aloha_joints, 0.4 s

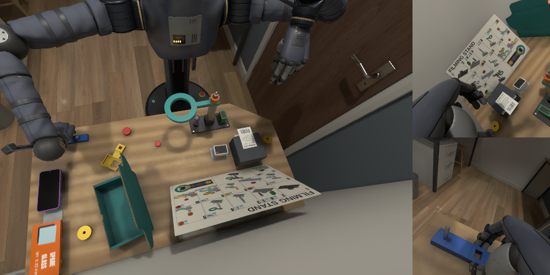R joints 108 67 -133 85 97 -106 -161, 378 -543 17, -3 -25 -97, -100 2 3, 23, tips 15 26 124, 24 64 125, 7 64 125, -10 40 60, -21 40 55. L joints 118 64 -74 121 99 -90 41, 420 220 332, 0 0 -100, -94 35 0, 43, tips 14 -18 124, 24 -76 126, 6 -76 125, -10 -40 66, -22 -39 59. Torso joints 576. Base. Camera 750 -140 784, -33 20 -92, 24 96 12
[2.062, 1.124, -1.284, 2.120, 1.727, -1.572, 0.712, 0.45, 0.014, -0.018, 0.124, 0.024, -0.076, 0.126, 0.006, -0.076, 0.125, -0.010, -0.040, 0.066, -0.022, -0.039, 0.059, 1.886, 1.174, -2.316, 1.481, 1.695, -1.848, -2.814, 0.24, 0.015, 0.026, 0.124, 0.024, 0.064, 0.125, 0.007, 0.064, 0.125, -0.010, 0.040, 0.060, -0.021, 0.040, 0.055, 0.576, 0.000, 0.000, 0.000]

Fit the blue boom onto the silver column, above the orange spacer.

[2.062, 1.125, -1.284, 2.121, 1.727, -1.572, 0.712, 0.45, 0.014, -0.018, 0.124, 0.024, -0.076, 0.126, 0.006, -0.076, 0.125, -0.010, -0.040, 0.066, -0.022, -0.039, 0.059, 1.926, 1.193, -2.297, 1.515, 1.701, -1.903, -2.789, 0.08, 0.017, 0.052, 0.116, 0.022, 0.051, 0.121, 0.006, 0.050, 0.120, -0.010, 0.040, 0.058, -0.021, 0.040, 0.053, 0.576, 0.000, 0.000, 0.000]
